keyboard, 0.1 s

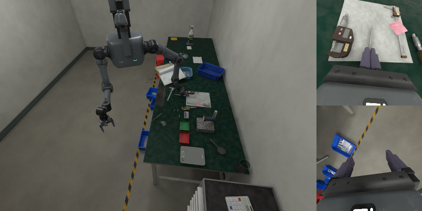R -479 1157 836, 6 99 -8, -81 0 -59, 94. L 358 1319 1452, 76 62 -20, -25 0 -97, 6. Base. Camera 1346, -1 72 70, 100 1 0

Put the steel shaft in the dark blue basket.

L> d2 r11 w1 x4
